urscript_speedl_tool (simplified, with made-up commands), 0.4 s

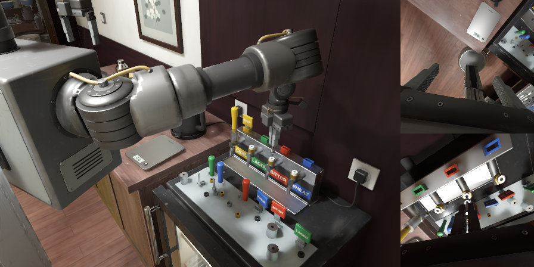R 228 545 809, 0 100 0, 38 0 -93, 5. L -387 206 932, 0 100 0, 87 0 -50, 110. Base. Camera 766, -2 53 85, 100 4 0

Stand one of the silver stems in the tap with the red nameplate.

right: speedl(in_tool([0.000, -0.002, 0.020, 0.00, 0.00, 0.00]), a=5)
right: rq_move(255)
left: speedl(in_tool([0.000, 0.000, 0.000, 0.00, 0.00, 0.00]), a=5)
left: rq_move(0)
set_base([0.000, 0.000, 0.000])
